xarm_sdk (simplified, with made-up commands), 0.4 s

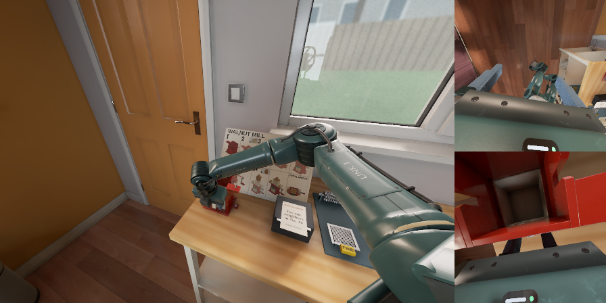R 522 -141 39, 25 -23 -94, -68 -73 0, 35. L 268 469 426, 0 0 -100, 50 -87 0, 110. Base. Head -21 29. Camera 114 -33 501, 82 -32 -48, -36 -93 0
right.set_servo_cartesian([522.3, -141.1, 38.8, -180.0, -19.9, -43.1])
right.set_gripper_position(268)
left.set_servo_cartesian([267.6, 469.0, 426.5, 179.9, -0.1, 29.9])
left.set_gripper_position(850)
base.move(0.0, 0.0, 0.0)
head.move(-21.2, 28.5)

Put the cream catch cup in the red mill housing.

right.set_servo_cartesian([511.4, -132.8, 48.8, -180.0, -20.0, -43.1])
left.set_servo_cartesian([267.6, 469.1, 426.3, 179.9, -0.1, 29.9])
